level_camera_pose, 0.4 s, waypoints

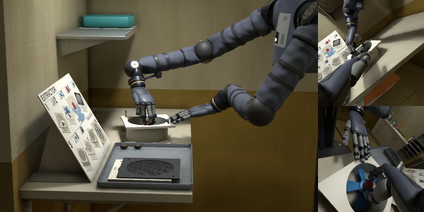R -42 498 1988, 0 100 0, 43 0 -90, 37, tips 15 21 124, 24 73 125, 7 74 125, -10 41 66, -21 39 59. L 138 527 1959, -20 97 15, 95 23 -21, 30, tips 56 -104 74, 26 -143 97, 5 -154 102, -17 -145 97, -40 -123 85. Camera 563, 0 21 98, 100 -1 0
R490624747500600500543500410037t500500500i500500500m500500500r500500500l500500500 L535632740480597515595523479030t500500500i500500500m500500500r500500500l500500500

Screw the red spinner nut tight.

R489625747500600500543500410024t500507500i500491500m500493500 L535634739485598514596518479015m500512512r500507507
